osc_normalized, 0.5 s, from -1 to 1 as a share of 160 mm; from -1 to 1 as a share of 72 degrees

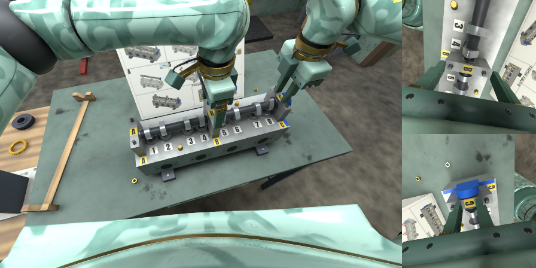R 447 -247 184, 0 0 -100, -98 -21 0, 27. L 405 -47 185, 0 -1 -100, 98 21 0, 88. Base. Head -3 61. Camera 146 -4 519, 48 -3 -87, -6 -100 0

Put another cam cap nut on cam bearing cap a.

[0.037, -0.355, 0.391, 0.029, 0.005, -0.027, 0.51, -0.052, 0.128, 0.188, -0.034, -0.009, -0.045, -0.61, 0.000, 0.000, 0.000, 0.000, 0.000]
